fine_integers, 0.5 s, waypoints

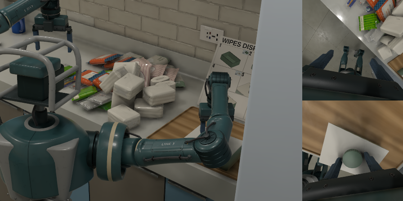R 249 -518 77, 0 0 -100, 15 -99 0, 67. L 439 87 283, 0 0 -100, 0 -100 0, 110. Base. Camera -1127 -458 943, 87 10 -47, 13 -99 2
24866,-51806,7741,31288,2396,-37,6731,43878,8740,28335,31407,12,20,11000,0,0,0

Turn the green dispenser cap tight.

24841,-51794,7749,28398,13339,-58,6730,43879,8731,28333,31408,15,21,11000,4,-1,1
